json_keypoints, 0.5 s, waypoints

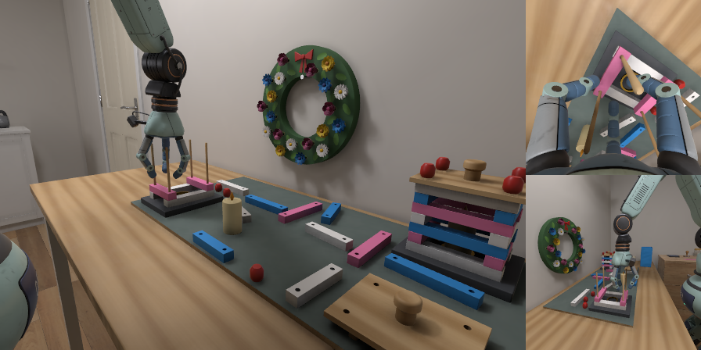R 362 157 105, -4 7 -100, 100 4 -4, 46, tips 0 -31 146, 26 15 146, -26 16 146. Base. Camera 53 -525 283, 67 70 -25, 73 -69 1
{"arm": {"points": [366.6, 148.2, 224.5, 329.1, 155.7, 106.2, 394.5, 158.1, 103.7], "thumb": [0.0, -31.1, 146.2], "index": [26.2, 15.2, 146.5], "middle": [-26.5, 15.8, 146.4]}, "base": [0.0, 0.0, 0.000]}

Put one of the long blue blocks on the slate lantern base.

{"arm": {"points": [403.0, 114.6, 321.5, 367.3, 120.1, 202.4, 433.2, 121.9, 201.0], "thumb": [0.0, -31.0, 146.1], "index": [26.4, 15.3, 146.4], "middle": [-26.7, 15.7, 146.3]}, "base": [-0.1, -0.2, 0.000]}
